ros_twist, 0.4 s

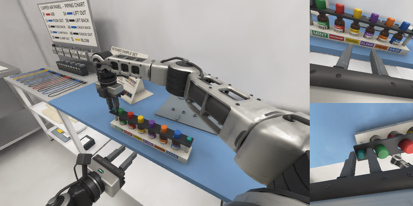R 592 -156 97, 1 0 -100, -90 -43 -1, 26. L 385 -123 46, 42 -89 -17, -91 -42 0, 41. Base. Camera 113 -50 422, 69 -47 -55, -57 -82 0

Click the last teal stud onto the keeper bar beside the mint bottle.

right_twist: {linear: {x: -0.002, y: 0.003, z: 0.067}, angular: {x: 0.00, y: 0.00, z: 0.00}}
right_gripper: {position: 0.026}
left_twist: {linear: {x: 0.000, y: 0.000, z: 0.000}, angular: {x: 0.00, y: 0.00, z: 0.00}}
left_gripper: {position: 0.041}
cmd_vel: {linear: {x: 0.000, y: 0.000}, angular: {z: 0.000}}
